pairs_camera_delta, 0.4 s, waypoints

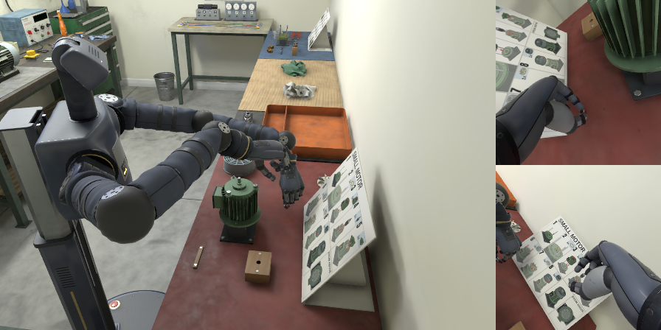R 80 23 1003, 35 75 56, 86 -49 12, 7, tips 15 31 124, 15 63 125, 6 43 74, -10 40 66, -22 39 60. L 135 138 1332, 2 84 54, -15 -53 83, 1, tips 15 -34 124, 16 -57 125, 7 -44 65, -10 -41 58, -21 -40 52. Base. Camera 873, -1 -84 -54

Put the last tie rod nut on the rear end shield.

R: position x=-1 y=+0 z=+0 grip=-1 thumb thumb_x=+1 thumb_y=+1 thumb_z=+0 index index_x=+0 index_y=+0 index_z=+0 middle middle_x=+0 middle_y=+0 middle_z=-1 ring ring_x=+0 ring_y=+0 ring_z=-1 little little_x=+0 little_y=+0 little_z=+0 | L: position x=-23 y=-66 z=-44 rotation rx=-0.2 ry=-16.8 rz=-10.5 grip=-1 thumb thumb_x=+1 thumb_y=-8 thumb_z=-2 index index_x=+2 index_y=+7 index_z=-2 middle middle_x=+0 middle_y=+0 middle_z=-1 ring ring_x=+0 ring_y=+0 ring_z=+0 little little_x=+0 little_y=+0 little_z=+0 | base forward=+0 left=+0 turn_left=+0.1
